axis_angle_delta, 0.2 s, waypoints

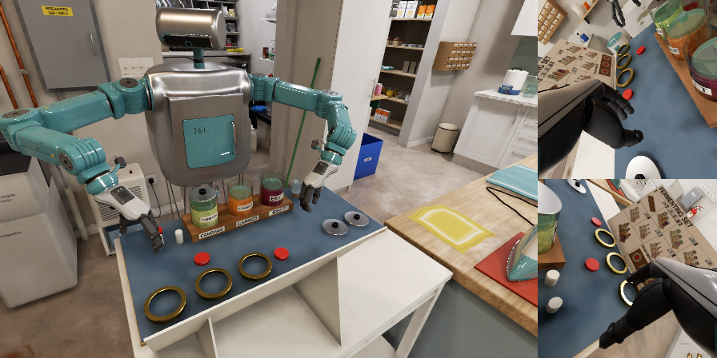R 502 -319 1025, 1 0 -100, 83 56 1, 96, tips 15 -12 123, 21 101 126, 4 106 125. L 557 155 1007, 0 0 -100, -35 94 0, 32, tips 15 -23 125, 21 -70 126, 4 -71 125. Base. Camera 1086 -331 1480, -74 46 -49, 51 86 4

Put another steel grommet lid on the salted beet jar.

right position: 0.0 0.0 -0.1; thumb: 0.0 -0.1 0.0; index: 0.0 0.4 -0.1; middle: 0.0 0.0 0.0
left position: 2.4 4.5 -2.4; rotation: 0.00 0.00 1.00 3.5; thumb: 0.0 0.0 0.0; index: 0.0 0.1 0.0; middle: 0.0 0.0 0.0
